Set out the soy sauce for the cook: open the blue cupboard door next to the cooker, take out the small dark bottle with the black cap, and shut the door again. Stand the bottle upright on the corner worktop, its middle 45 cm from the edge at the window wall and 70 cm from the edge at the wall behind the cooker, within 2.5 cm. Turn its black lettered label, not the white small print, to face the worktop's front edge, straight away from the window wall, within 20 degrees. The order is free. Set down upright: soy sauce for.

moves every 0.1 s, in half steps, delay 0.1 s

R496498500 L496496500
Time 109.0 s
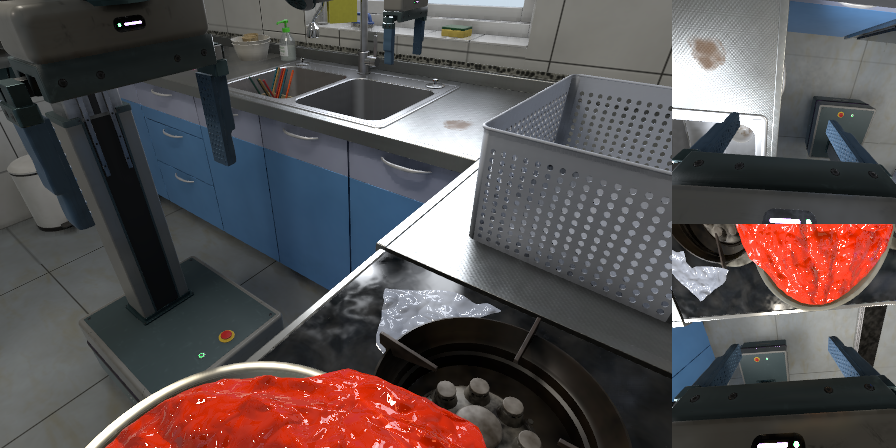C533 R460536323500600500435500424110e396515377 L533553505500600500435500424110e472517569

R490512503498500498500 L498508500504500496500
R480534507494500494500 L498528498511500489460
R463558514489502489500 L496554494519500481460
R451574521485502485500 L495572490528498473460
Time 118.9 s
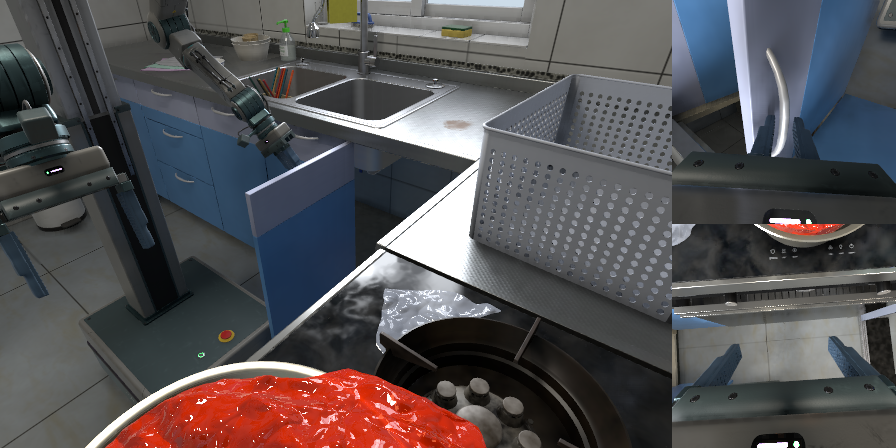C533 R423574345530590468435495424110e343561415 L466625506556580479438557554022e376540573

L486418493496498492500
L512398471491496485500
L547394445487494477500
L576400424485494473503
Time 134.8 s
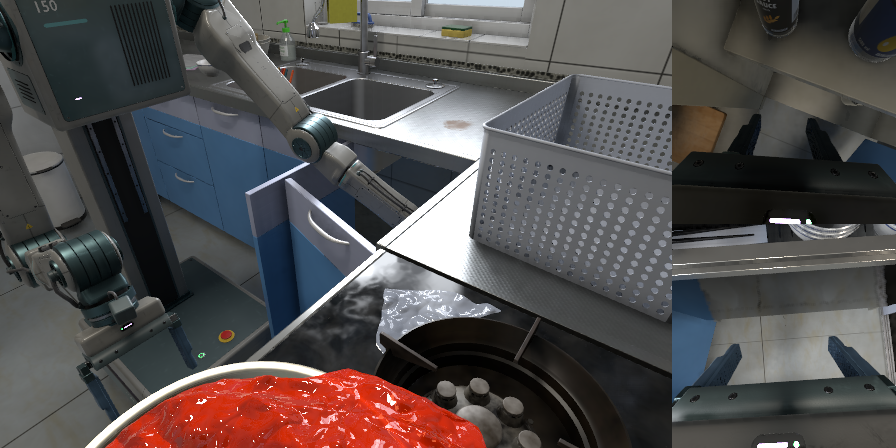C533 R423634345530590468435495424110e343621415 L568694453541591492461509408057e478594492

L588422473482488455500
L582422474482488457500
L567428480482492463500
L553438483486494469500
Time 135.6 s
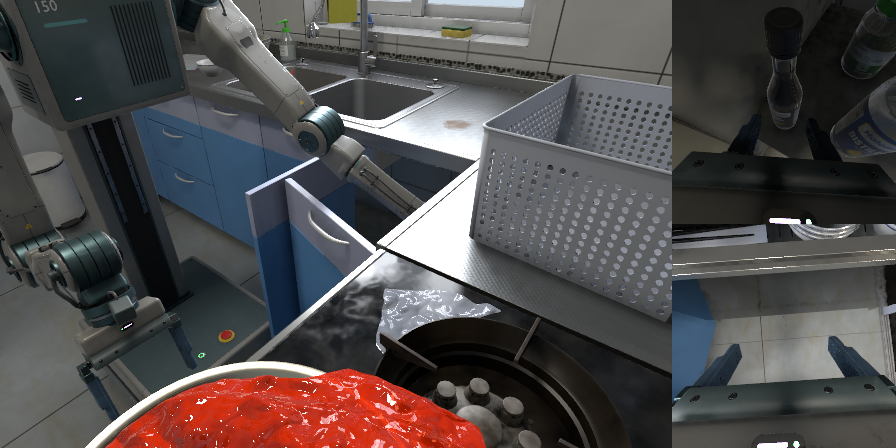C533 R423634345530590468435495424110e343621415 L589676446572568486474507404057e482588488

hold
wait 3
L498494504
hold
hold
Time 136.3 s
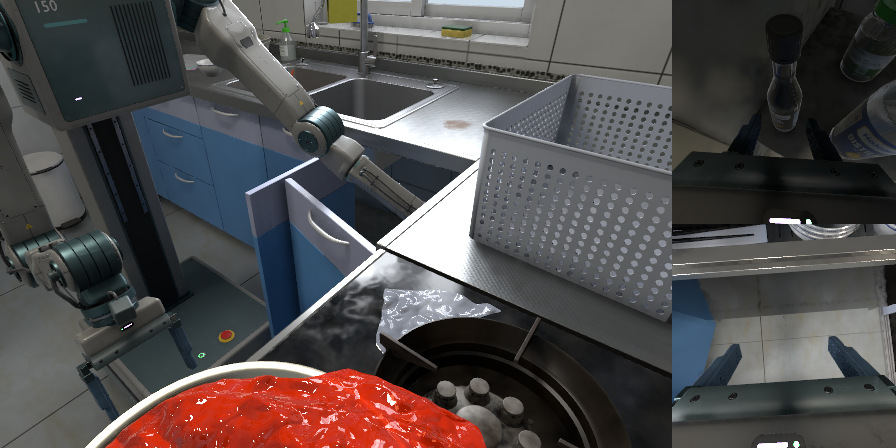C533 R423634345530590468435495424110e343621415 L590675446572568486474507404057e482589489

hold
hold
L510478499496498492500
L524460493491498483500
L539444490487498479500
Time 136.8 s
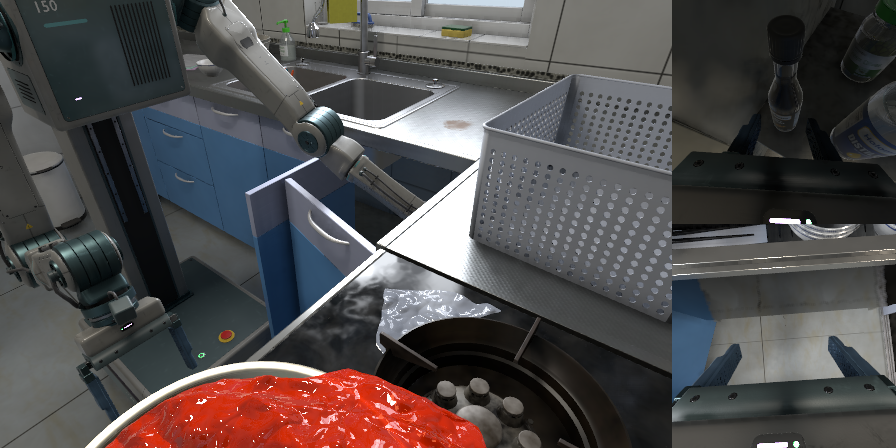C533 R423634345530590468435495424110e343621415 L590675447573567486475507404057e482589489

L543436488485498477500
L541436488487498479500
L533442490487500481500
L526450493489500483500
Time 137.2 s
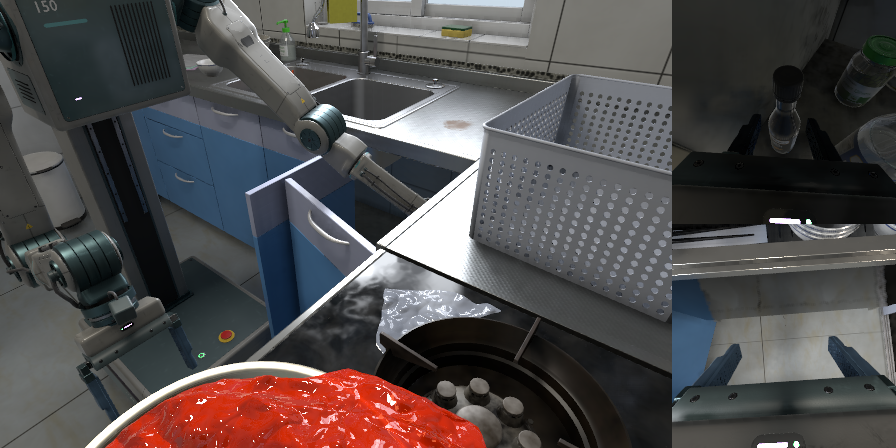C533 R423634345530590468435495424110e343621415 L597667445580557483477503403057e483587489

L518460497491500487500
hold
L502482498
L498490500
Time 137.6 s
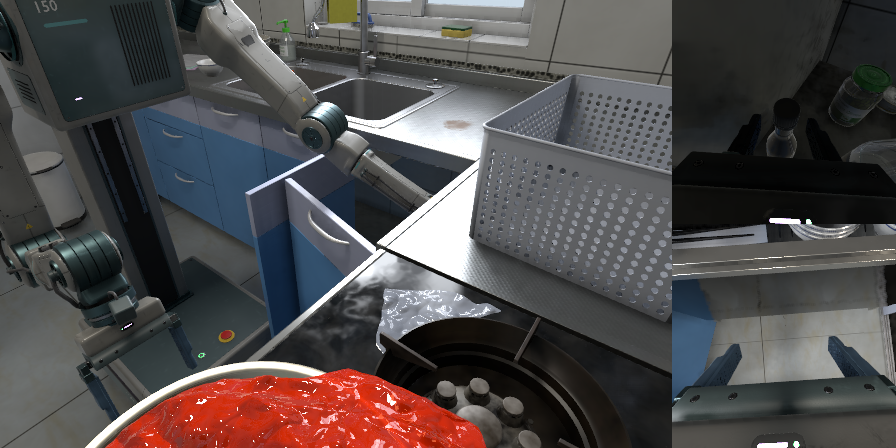C533 R423634345530590468435495424110e343621415 L601661444584550480477500403057e484587489

L498492500500500498460
L498494502500500498460
L496494502500500500460
L496494502500500500460
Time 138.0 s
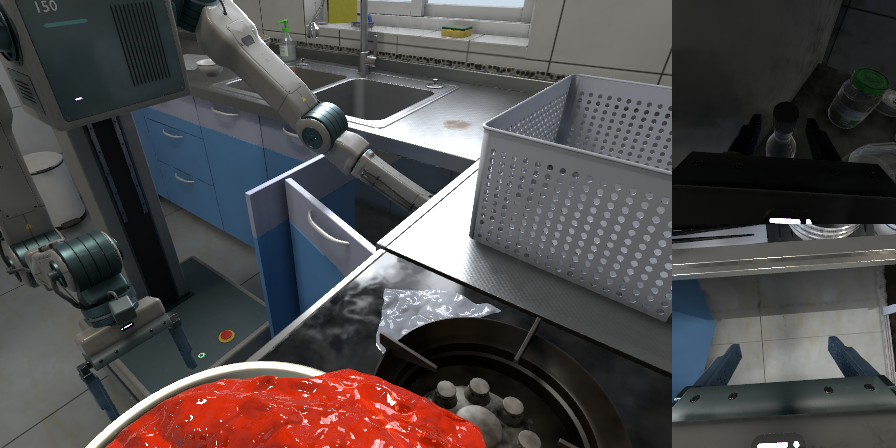C533 R423634345530590468435495424110e343621415 L601660444584550480477500403046e484587489

L496494502500500500476
hold
hold
hold
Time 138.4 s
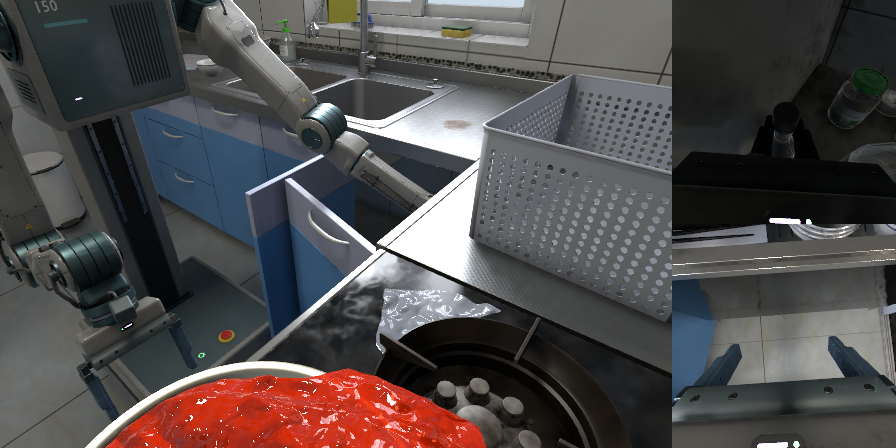C533 R423634345530590468435495424110e343621415 L601660444584550480477500403022e484587489

hold
hold
hold
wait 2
L496494500
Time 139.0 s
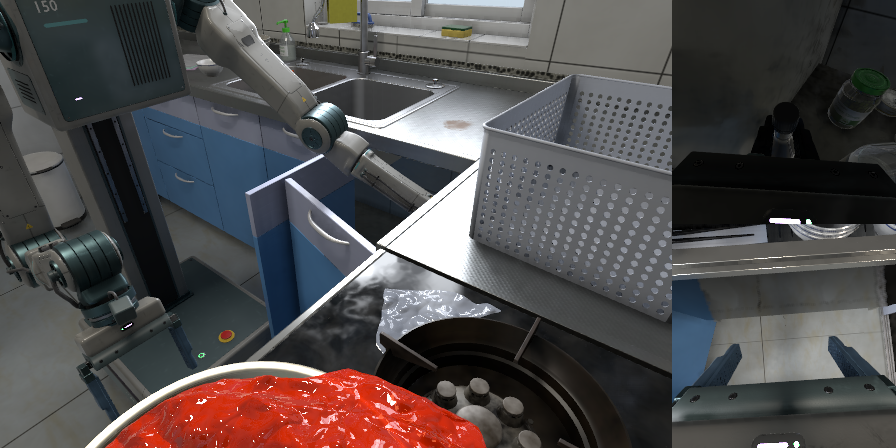C533 R423634345530590468435495424110e343621415 L601660444584550480477500403022e484587489

hold
hold
hold
hold
L492488504500496496500
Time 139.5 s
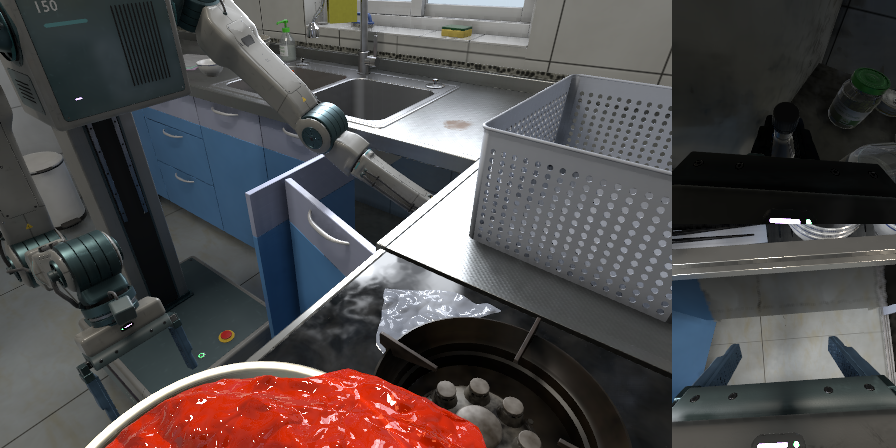C533 R423634345530590468435495424110e343621415 L601660444584550480477500403022e484587489

L486482507500492492500
L477478509503486488500
L471476510503480484500
L463480512503476478500
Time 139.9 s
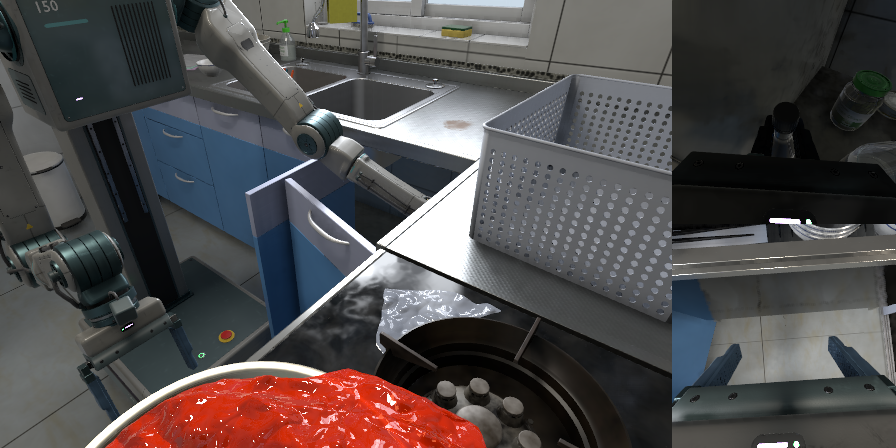C533 R424634345530590468435495424110e343621415 L599659444587547484481502402022e481591491

L459482516503472474500
L455486516504468472500
L455486516502466470500
L455490514502468472500
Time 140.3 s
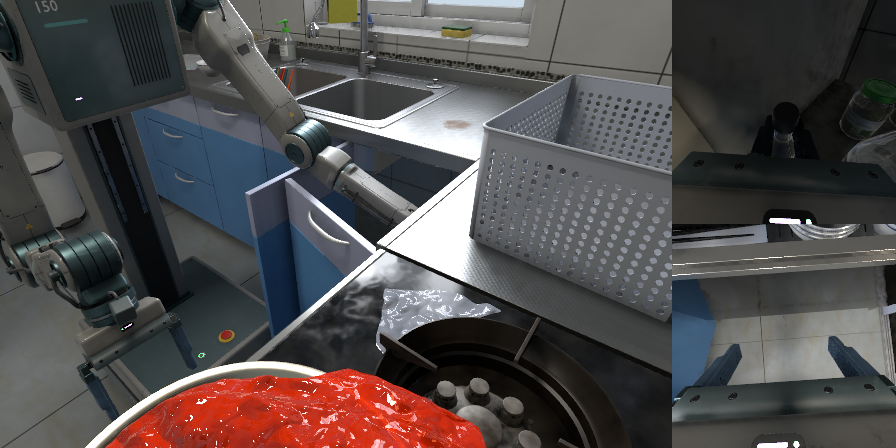C533 R423634345530590468435495424110e343621415 L594658447593536499497506400022e474597490

R498498500 L457492514501470474500
L459496512501474478500
L463498512501478482500
L471498510
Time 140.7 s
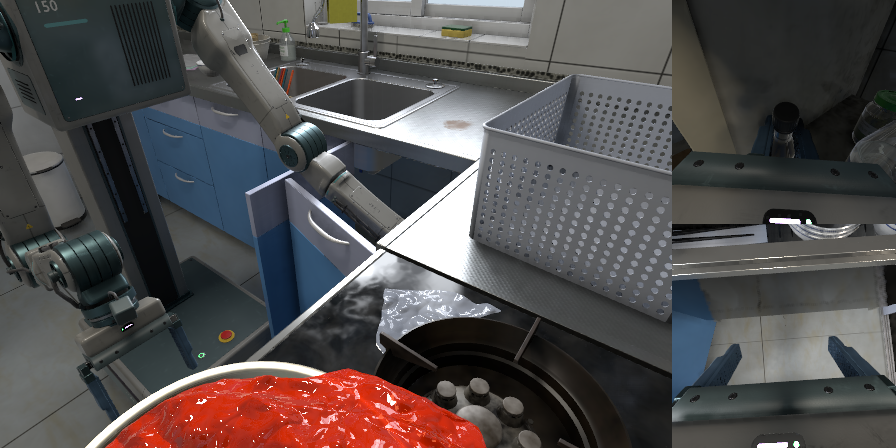C533 R424634345530590468435495424110e343621415 L588658449596523514513506401022e471596484

hold
hold
hold
L496494502502500498500
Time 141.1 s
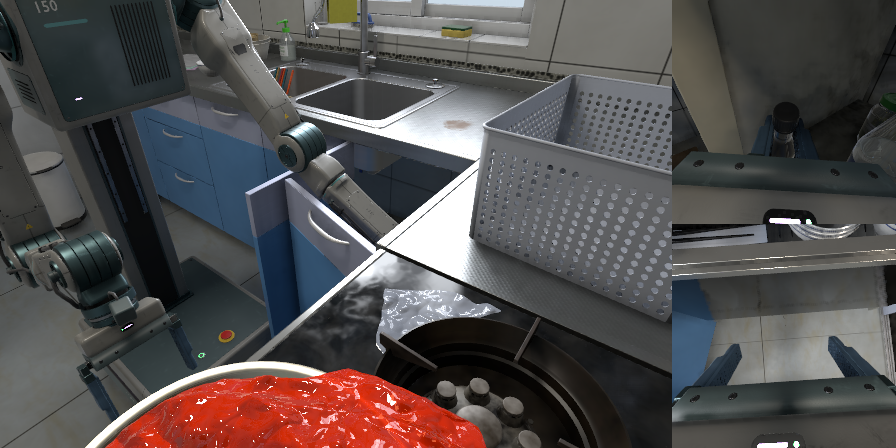C533 R423634345530590468435495424110e343621415 L585658449596520519518505402022e471595482

hold
hold
hold
hold
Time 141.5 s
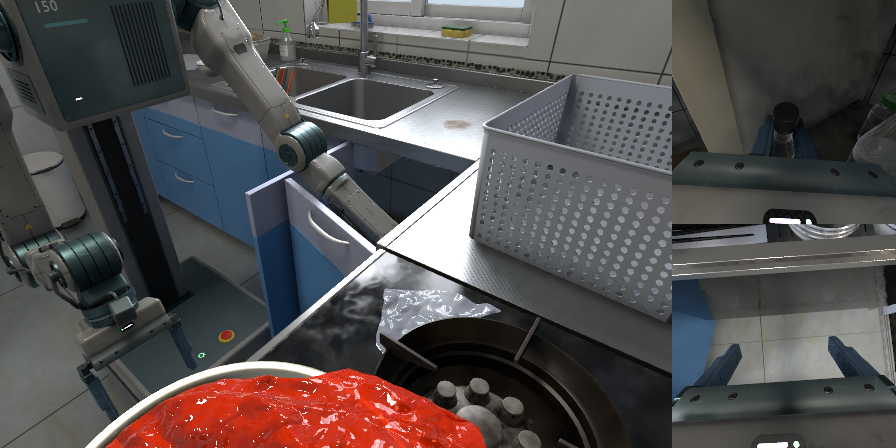C533 R423634345530590468435495424110e343621415 L585659449596520519518506402022e471595481

L496490502
R498488500e504490498 L498482502e502486498
R498472500e504474498 L496466502e502470496
R498450500e504456498 L498446502e500456500
R498434502e506444496 L496428504e489458509
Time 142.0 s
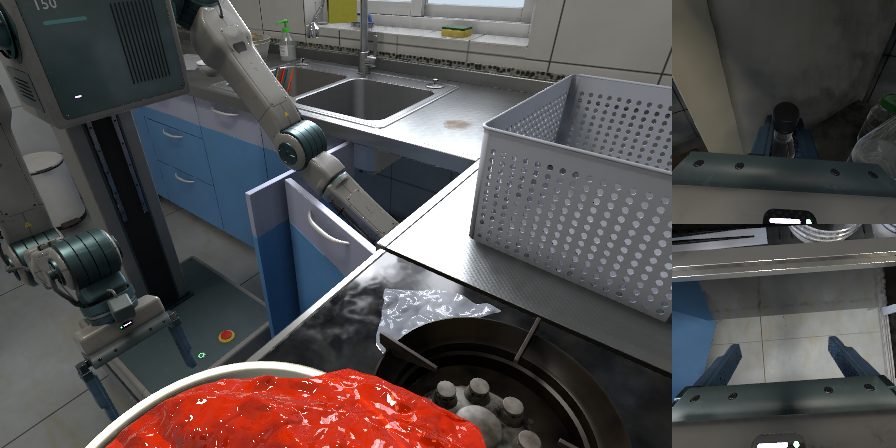C533 R424631345530590468435495424110e343618415 L585655449596520519518506402022e471592481

R498426502e506440494 L496422504e487456511
R498430502e506440496 L496424504e492452508
R498436502e504440496 L496430502e498444502
R498446500e502442500 L496440502500500498500e506432492
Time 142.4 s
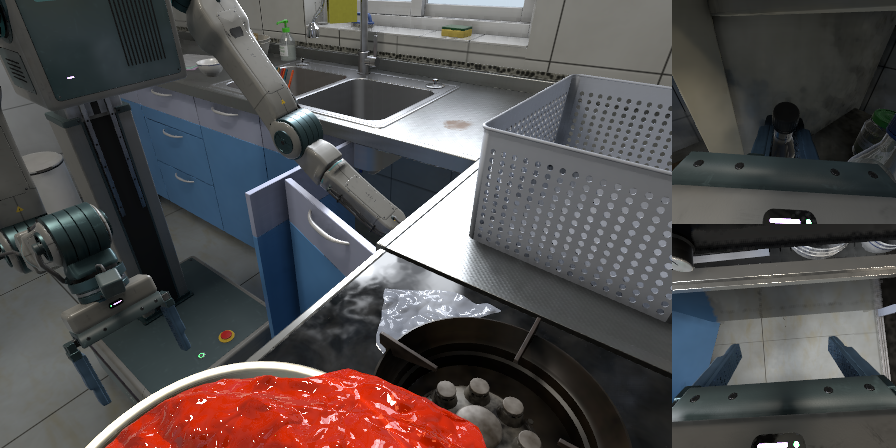C533 R423620345530590468435495424110e343609414 L585645449596520519518506402022e469586483

R498460500e500448502 L496454502e519424481
hold
hold
hold
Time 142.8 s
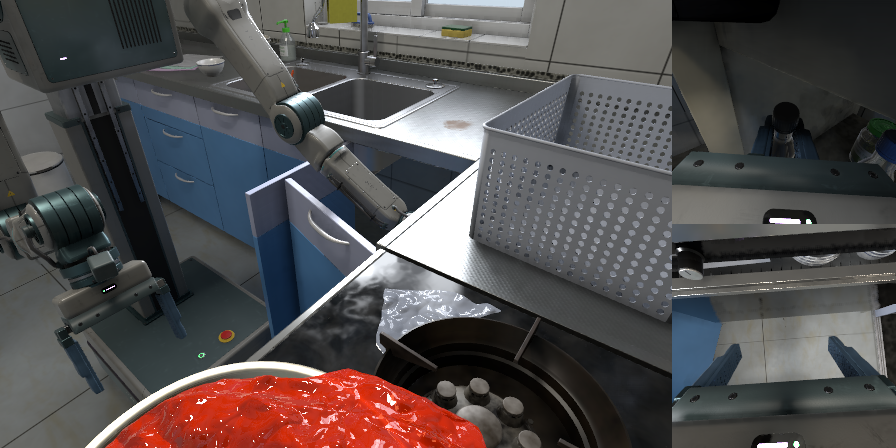C533 R423616345530590468435495424110e343603415 L585640449596520519518506402022e471578482

hold
hold
hold
L489498511500496502500
L483508521500490508500
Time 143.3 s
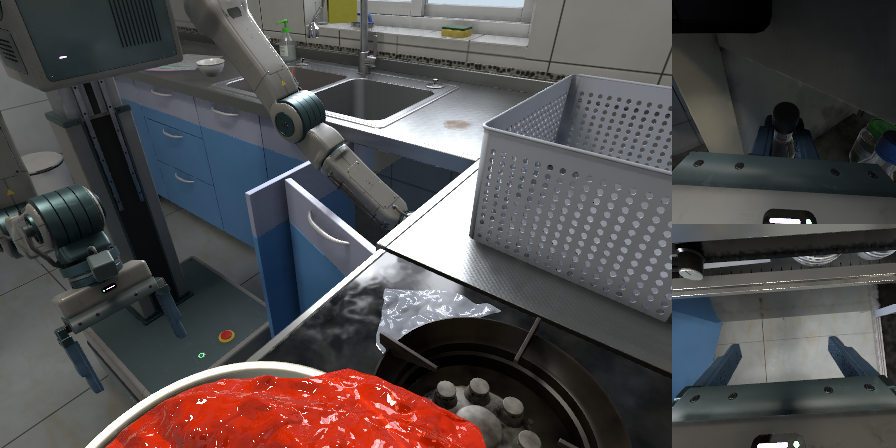C533 R424616345530590468435495424110e343603415 L585640450596520519518506402022e471577482

L472516535499484512500
R498496502 L464518542499480516500
L451520551501476520500
L441516559501474526500
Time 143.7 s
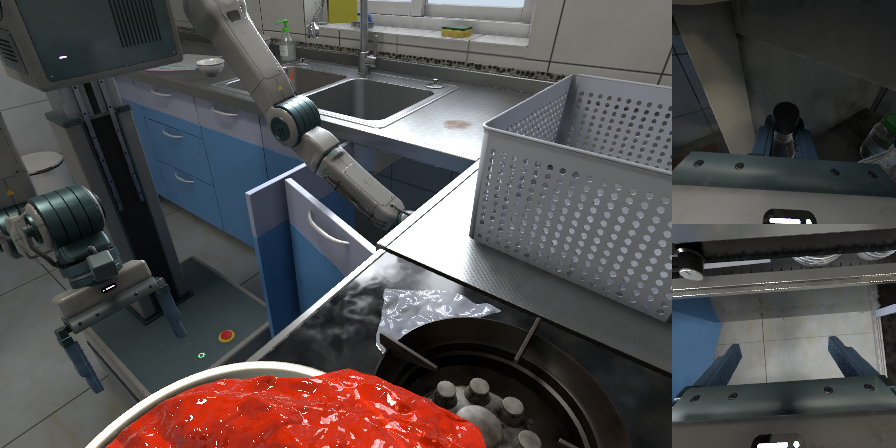C533 R424616345530590468435495424110e343603415 L581644454593527527526507404022e468580484

L428508566498468530500
L418496572498466532500
L412480573498466532500
L408466571498466530500
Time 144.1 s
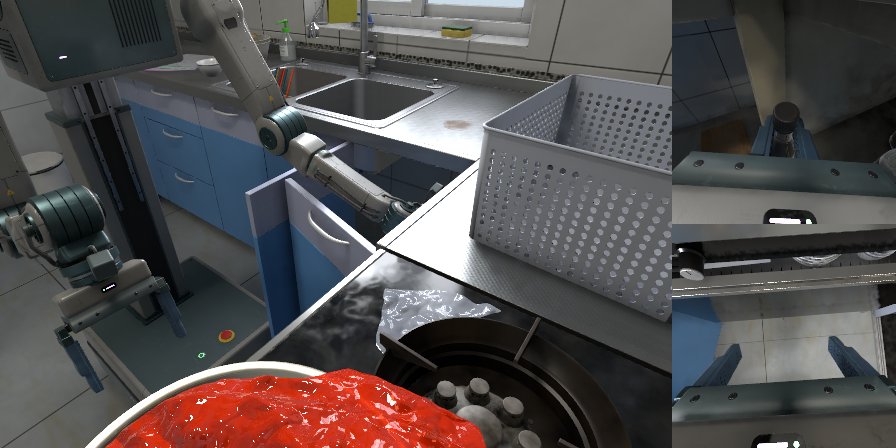C533 R424615345530590468435495424110e343603415 L569645465579543543541513410022e457590493

L412452565498470528500
L417446556499472524500
L429444546499478520500
L442450537499482514500
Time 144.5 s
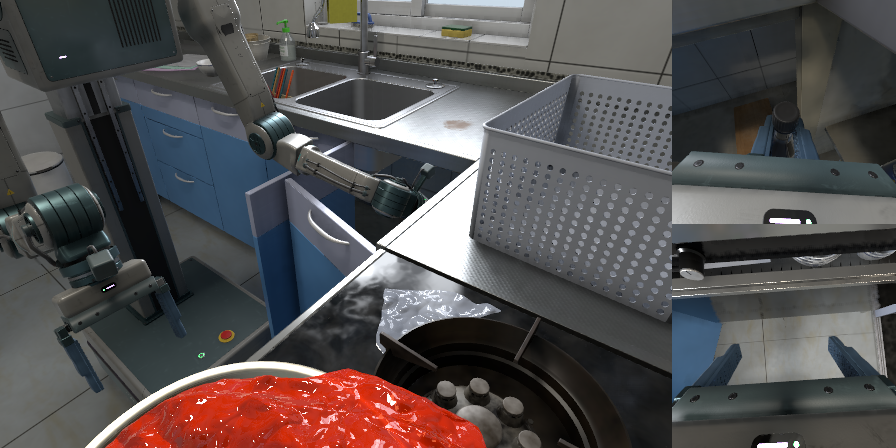C533 R423615345530590468435495424110e343603415 L557639473567554552551518416022e451594499

L463462526500488508500
L479476515
hold
hold
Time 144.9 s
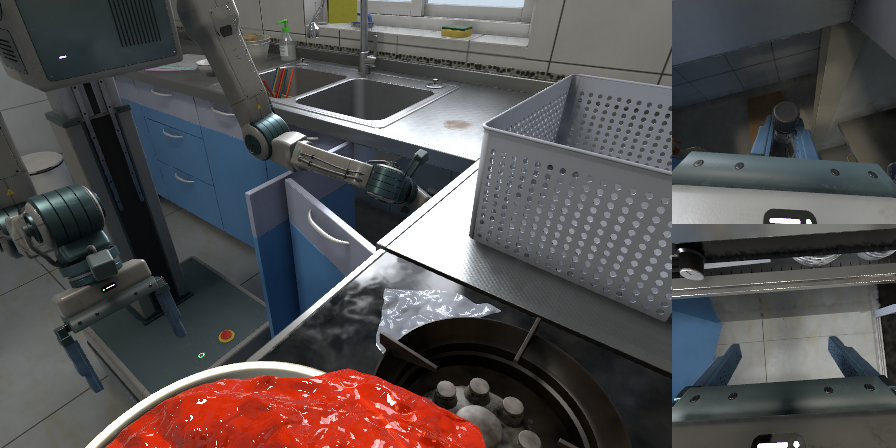C533 R423615345530590468435495424110e343603415 L552635477560557555555520419022e447596503

hold
L498494500500500500500
hold
R498490500e502492498 L498488500500500502500e504492498
R498478500e502480498 L498474500e504478498
R498460500e502462498 L498456500e504462498
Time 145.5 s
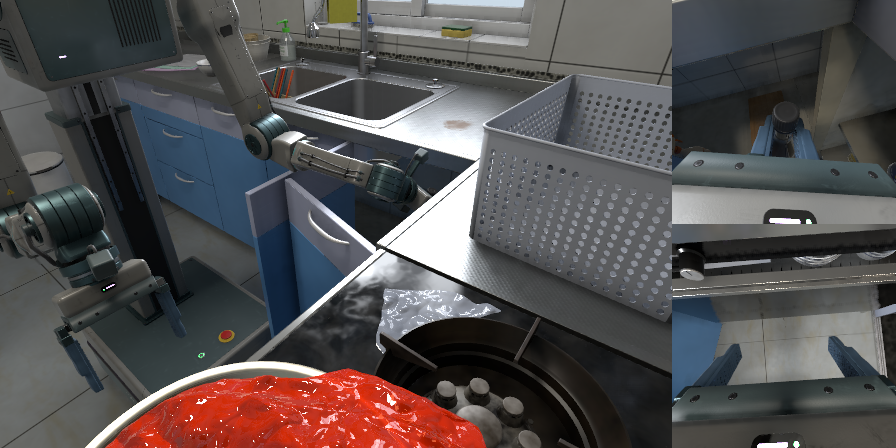C533 R424615345530590468435495424110e343603415 L552634477560558556555521419022e447596503

R498442502e504450496 L498440502e502450498
R498430502e506444494 L498428502e502444498
R498432502e506442496 L498430502e502442498
R498434500e506442496 L498430500e502442498
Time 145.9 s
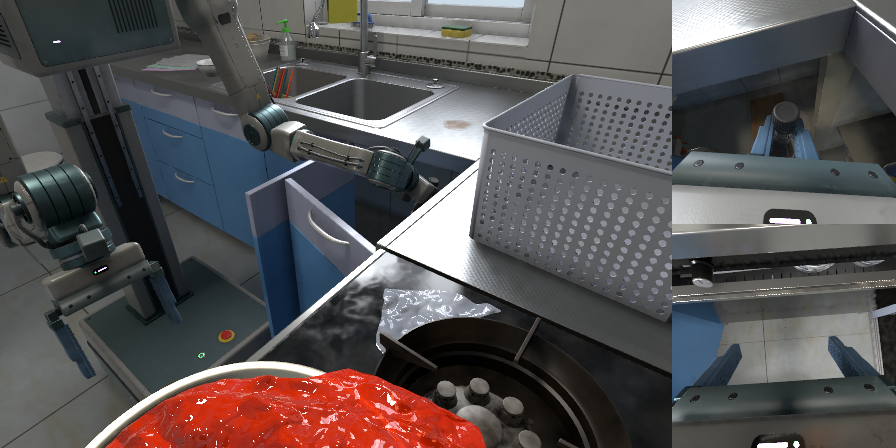C533 R424607345530590468435495424110e343596415 L552626477560558556555521419022e448590503

R498440500e502442498 L498438500e502442498
R498442500e502442498 L498438500e502442498
R498440502e502442498 L496438500e502442498
R496440502e502442498 L496438500e502442498
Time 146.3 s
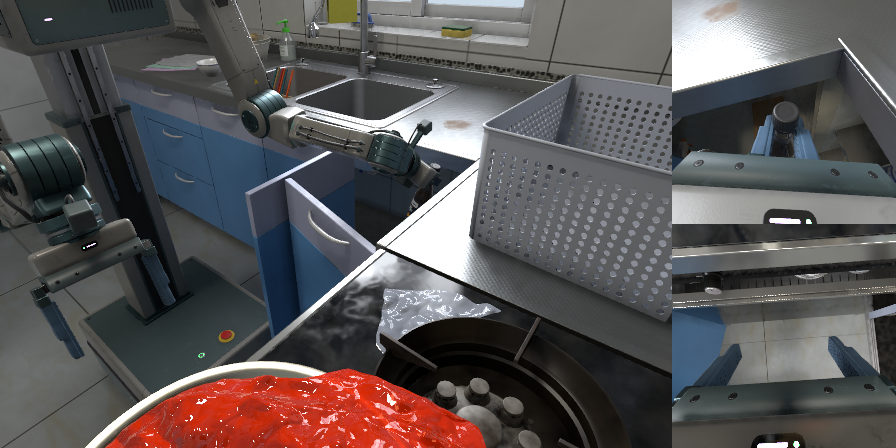C533 R424598345530590468435495424110e344588414 L552616477560558556555521419022e448581503

R498440502e502442498 L496438502e502442498
R498440500e502442498 L498438502e502440498
R498440500e502440498 L498438502e502440498
R498446500e500440500 L498444500e502438496
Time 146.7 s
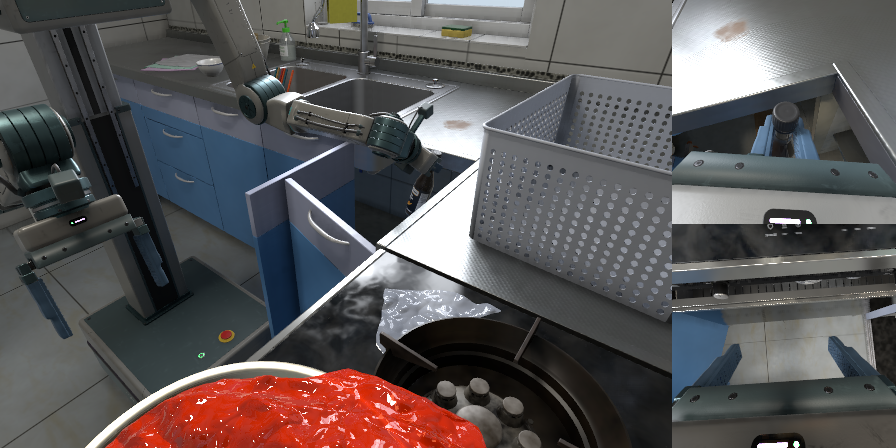C533 R424589345530590468435495424110e343579414 L552608477560558556555521419022e448573503

R498458502e498446502 L498456500e502444496
R496474502
L498484500
L498490500
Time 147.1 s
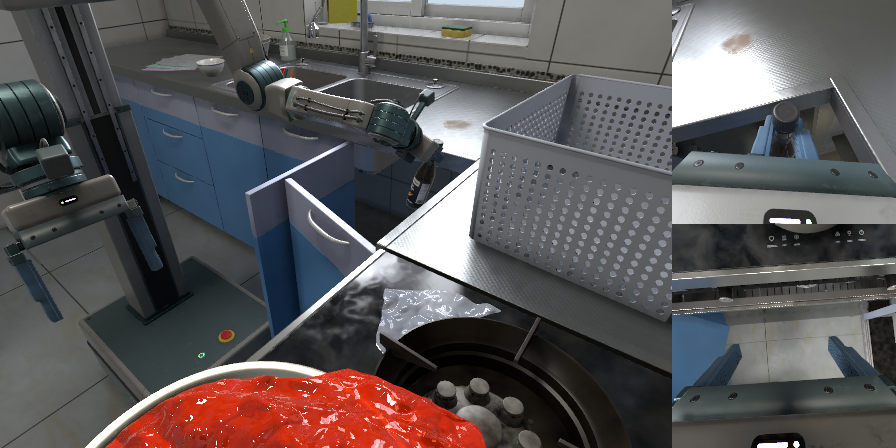C533 R423583345530590468435495424110e343571415 L552602477560558556555521419022e448564503

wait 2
R498496500
hold
L498490500
L498476500500498500500
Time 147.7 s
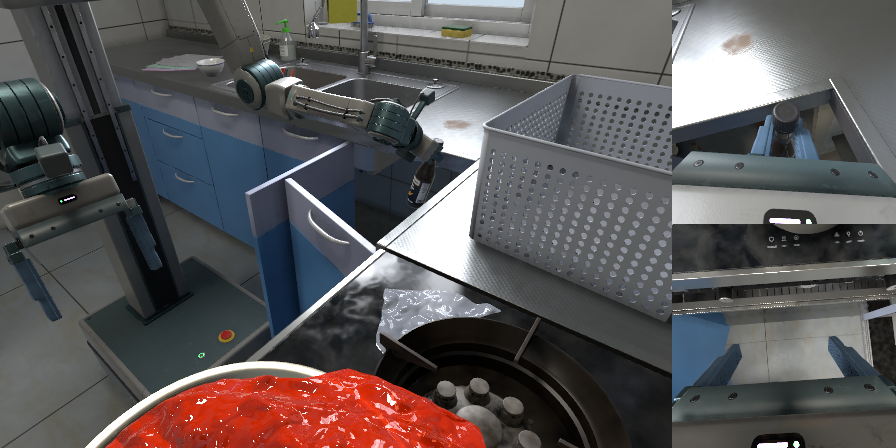C533 R423583345530590468435495424110e343570415 L552602477560558556555521419022e448564503

L498458498500496500500
L498436498498492498500
L498418496496490496500
L500400496494484496500
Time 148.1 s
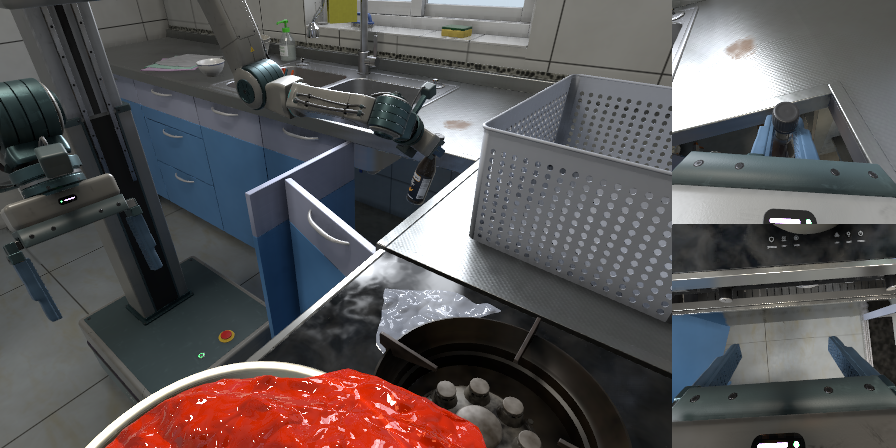C533 R424583345530590468435495424110e343570415 L552596477558558557557520420022e449563502

L504386498492478494500
L510374503492470492500
L517366513492462492500
L532366530493456490500
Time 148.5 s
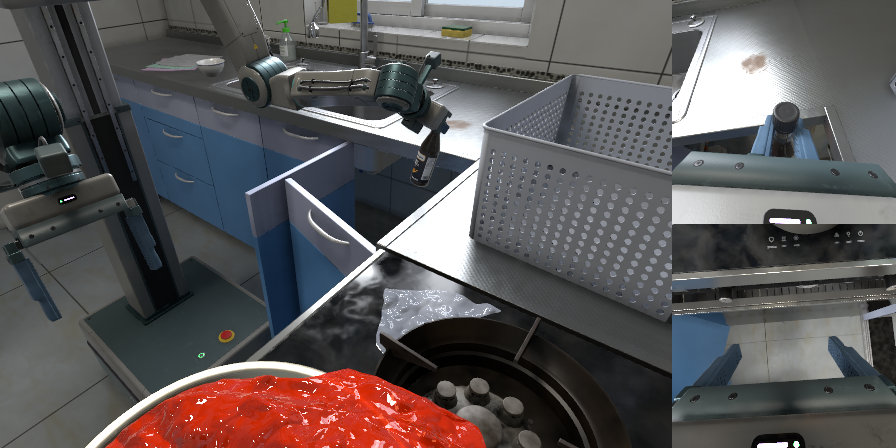C533 R423583345530590468435495424110e343570415 L552582477554559560565516426022e452561500

L547376551495452488500
L566404574499454486500
L577434592501456486500
L584464607503460486500
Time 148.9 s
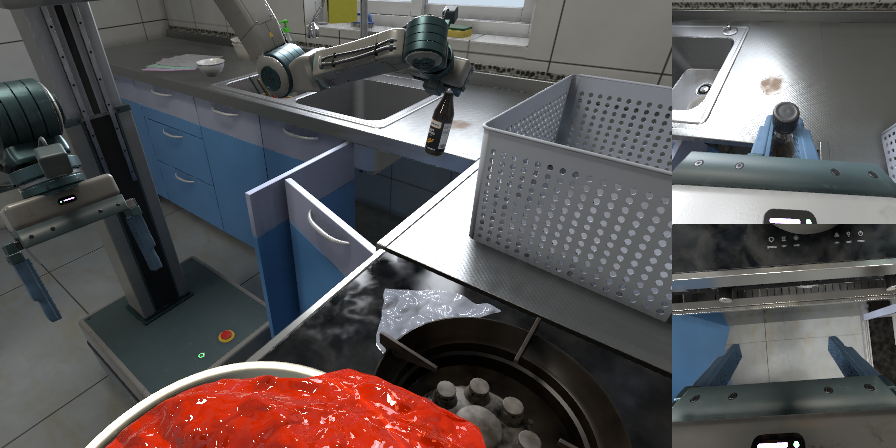C533 R423583345530590468435495424110e343570415 L559564483542558570581510443022e466554498

L588482613505462486500
L586488615505464488500
L582486611507466488500
L574484604505470490500
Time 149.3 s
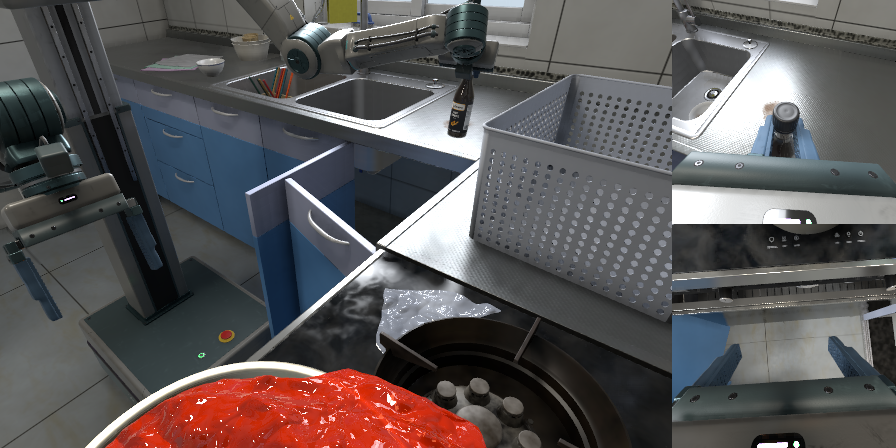C533 R424582345530590468435495424110e343570415 L574560501529553580593504464022e483542505

L565486594504472492500
L552498577502478494500
L541514560502482496500
L524528539500488496500
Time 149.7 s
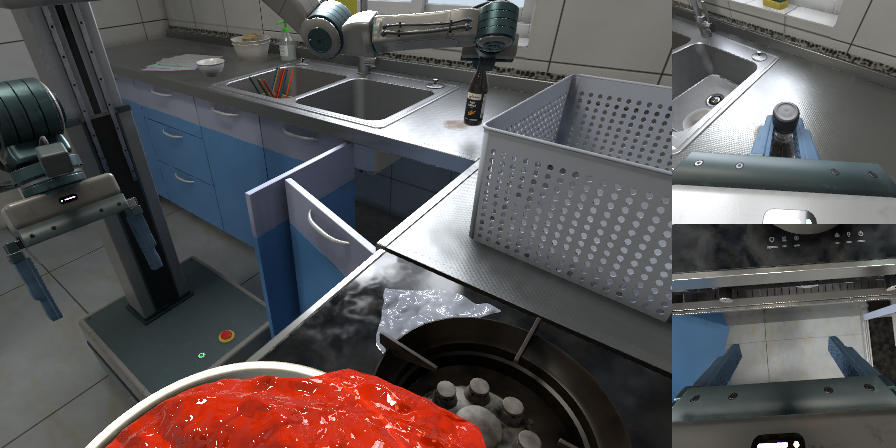C533 R424582345530590468435495424110e343570415 L584559515520550584597501477022e490534507

L513534521
L502530508
L498524502
L496516500
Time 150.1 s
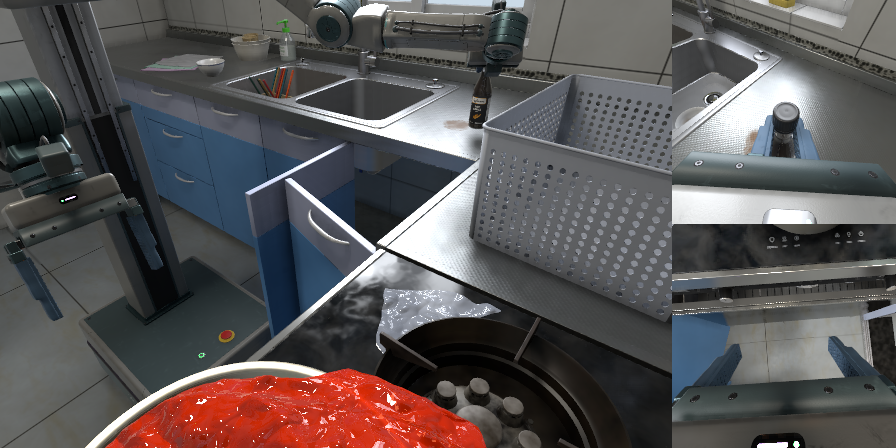C533 R424583345530590468435495424110e343570415 L588565520516550585598500482022e494530506

L496512500
hold
hold
hold
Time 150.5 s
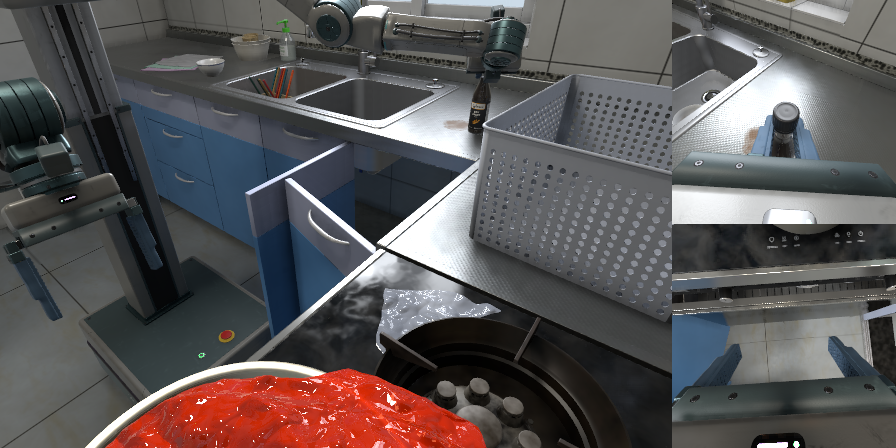C533 R424582345530590468435495424110e343570415 L588567520516550585598500482022e494529505

hold
L496498500500500500526
hold
hold
hold
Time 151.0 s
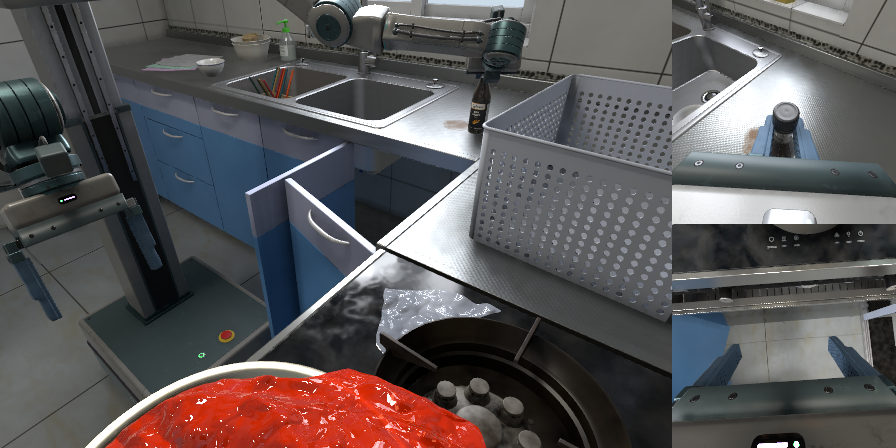C533 R423582345530590468435495424110e343570415 L587568520516550585598500482037e494529505

hold
hold
L494494494
L487484473500504502500
L479476447500510504500
